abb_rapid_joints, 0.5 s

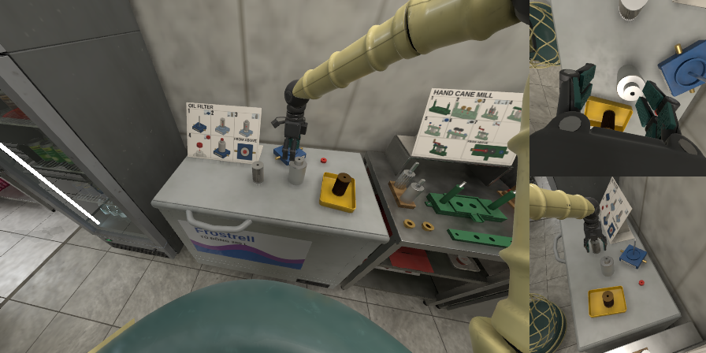R joints 134 4 38 93 -36 -56 -36, 745 60 207, -1 -2 -100, 100 -8 -1, 78. Torso joints 664. Camera 129 20 656, 69 17 -70, 24 -97 0
MoveAbsJ [133.8,3.9,38.3,93.4,-36.4,-55.9,-35.6], vmax, fine, tool0;
g_MoveTo 77.7;
Set_torso [664.3];

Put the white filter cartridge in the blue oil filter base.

MoveAbsJ [128.8,-7.0,41.6,84.4,-33.9,-55.9,-30.9], vmax, fine, tool0;
